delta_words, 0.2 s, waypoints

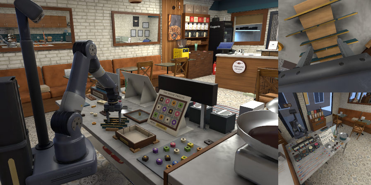R -183 517 1215, 0 100 0, 99 0 -14, 69. Base. Camera 561, -1 26 97, 100 3 0

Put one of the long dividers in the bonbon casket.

R up 5 cw 5 close 36 B500500500
